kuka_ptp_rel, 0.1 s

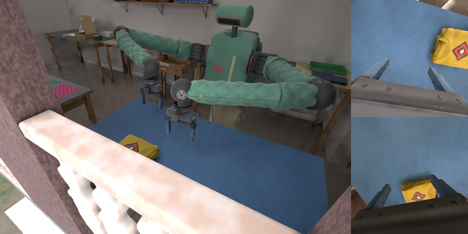R joints 115 53 -112 120 98 -79 64, 678 -230 217, 7 1 -100, 0 100 1, 104. L joints 97 29 -93 94 94 -89 -115, 824 31 217, 4 0 -100, 0 -100 0, 103. Torso joints 613. Base. Camera 1367 322 725, -72 -42 -56, -51 86 1

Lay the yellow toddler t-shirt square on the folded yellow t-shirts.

R: PTP_REL {A1 0.69, A2 1.32, A3 0.17, A4 0.69, A5 1.01, A6 -1.23, A7 -0.64}
R: GRIP(106.5)
L: PTP_REL {A1 0.66, A2 1.45, A3 -0.09, A4 1.48, A5 0.97, A6 -0.21, A7 0.05}
L: GRIP(107.4)
